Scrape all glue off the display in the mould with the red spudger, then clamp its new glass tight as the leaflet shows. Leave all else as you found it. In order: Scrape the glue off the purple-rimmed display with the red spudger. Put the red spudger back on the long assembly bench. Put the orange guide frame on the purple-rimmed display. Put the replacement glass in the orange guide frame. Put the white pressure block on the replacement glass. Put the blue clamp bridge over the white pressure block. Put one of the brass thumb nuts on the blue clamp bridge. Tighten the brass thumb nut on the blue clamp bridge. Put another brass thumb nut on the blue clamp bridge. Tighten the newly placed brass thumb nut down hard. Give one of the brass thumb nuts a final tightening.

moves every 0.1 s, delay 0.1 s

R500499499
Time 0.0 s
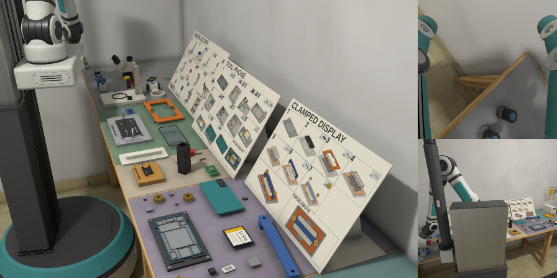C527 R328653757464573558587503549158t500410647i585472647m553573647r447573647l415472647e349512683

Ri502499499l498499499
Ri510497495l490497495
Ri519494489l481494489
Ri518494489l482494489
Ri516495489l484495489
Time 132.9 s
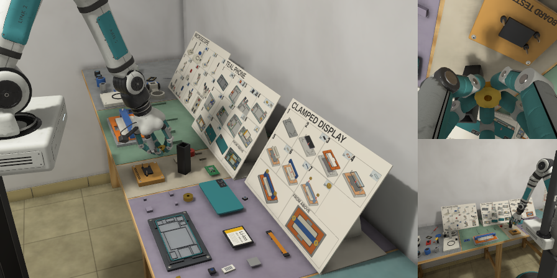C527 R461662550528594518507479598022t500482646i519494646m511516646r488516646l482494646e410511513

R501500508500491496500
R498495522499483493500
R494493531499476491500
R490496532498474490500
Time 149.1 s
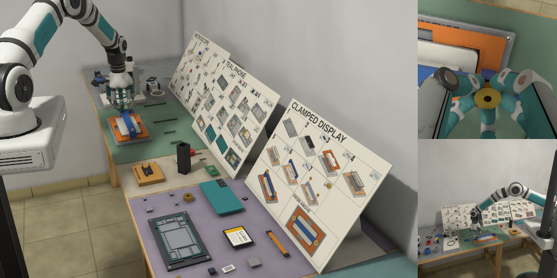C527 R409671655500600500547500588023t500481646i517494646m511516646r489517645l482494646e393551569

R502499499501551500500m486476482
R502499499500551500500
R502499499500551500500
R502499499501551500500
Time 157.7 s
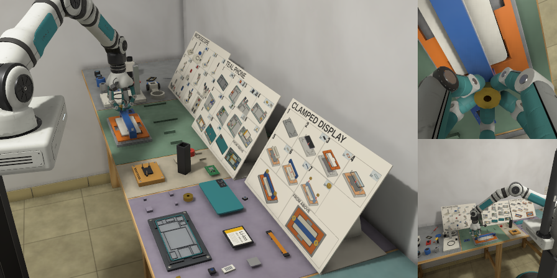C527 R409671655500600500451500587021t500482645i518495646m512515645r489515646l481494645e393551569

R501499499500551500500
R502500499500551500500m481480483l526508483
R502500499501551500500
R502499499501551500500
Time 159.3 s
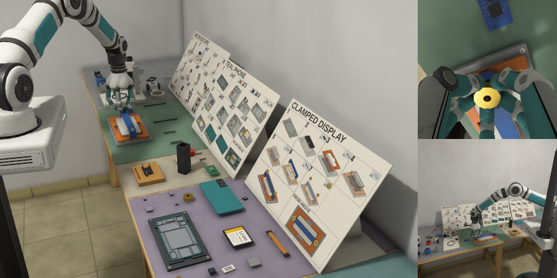C527 R409671655500600500548500412021t500481645i518494646m511515646r488515646l481494646e393552569

R501500498500537500500
R501500498500524500500
R501500498500511500500
Ri472506481m481481482r518478482
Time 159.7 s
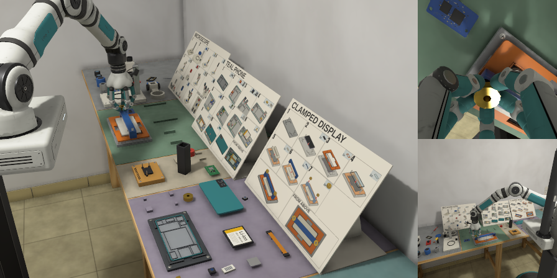C527 R409671655500600500502500400021t500481645i518494646m511515646r488515646l481494646e393552569

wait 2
Rt500510495i485503492m489490493r510488493l514504493
Rt500501500i499500500m500500501r500499500l501500500
Rt500499500i501500500m500501500r500501500l499500500
R501500499m500500499
Rt500500499i500500499m500500499r500500499l500500499
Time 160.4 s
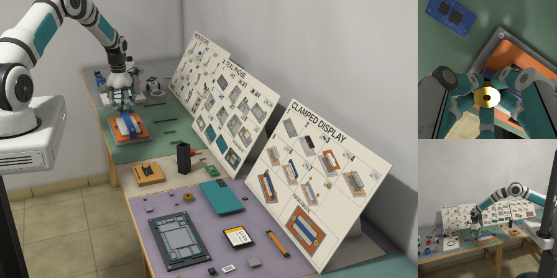C527 R409671655500600500501500400026t500479646i520494647m513516646r487517647l479493646e393551569

Rt500500499i500500499m500501499r500501499l500500499
Rt500496499i503499499m502503499r498503499l497499499
Ri504499499m502504499l496499499
Ri503499500m502502500l497499500
Rt500498501i503499501m501502501r499502501l499500501
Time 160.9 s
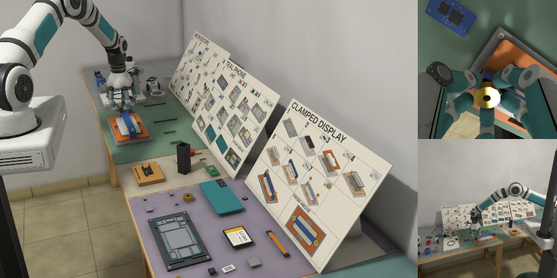C527 R409671655500600500502500400032t500476645i523493645m514519645r486519646l476492645e393552569

R501500499501493500500l500500501
R501500498501481500500t500499501m500501501l500500501
R501500498500468500500
R501500499500457500500r500501500
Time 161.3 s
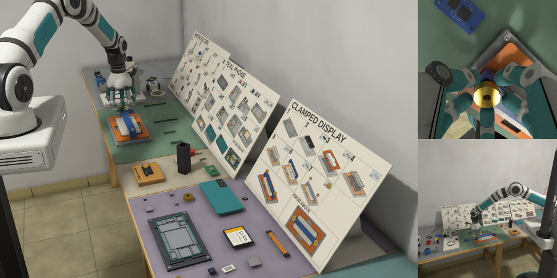C527 R409671655500600500522500402035t500474646i525492646m515521646r485521647l475492646e393551569

R501501499500451500500m500501500
R501501499500449500500
R501500499500449500500
R501500499500450500500
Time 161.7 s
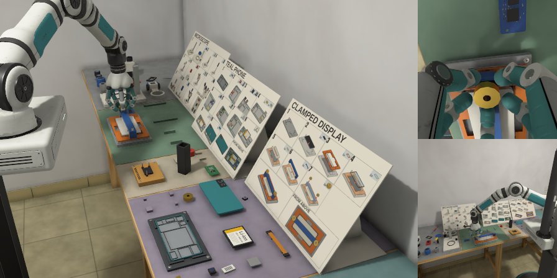C527 R409671655500600500583500444036t500474646i525492646m515521646r485521647l475492647e393551569

R501500498500449500500
R501500498500449500500
R501500499500449500500
R501500499499449500500
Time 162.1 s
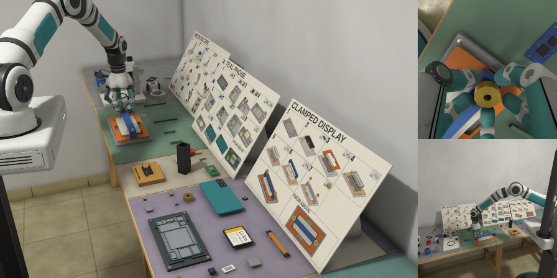C527 R409671655500600501598499518036t500474646i525492646m515522646r485521647l475492647e393551569

R501500499499449500500
R501501499500449501500
R501501499500450501500
R501500499500450500500
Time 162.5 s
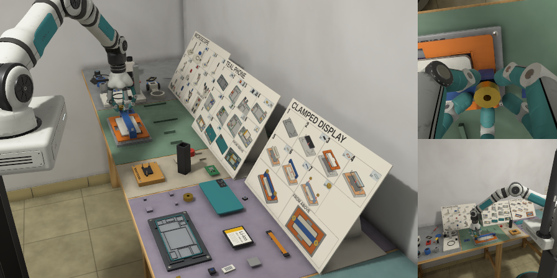C527 R409671655500600500556500583036t500474646i525492646m515522646r485521647l475492647e394552569

R501500498500449500500
R501500498500449500500
R501500499500449500500
R501500499500449500500
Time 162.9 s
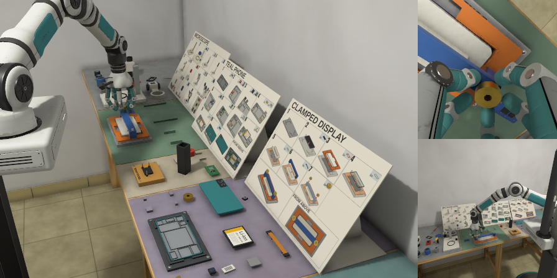C527 R409671655500600500481500598036t500474646i525492646m515522646r485521647l475492647e394551569

R501501499500449500500
R501501499500449500500
R501500498500449500500
R501500498500449500500
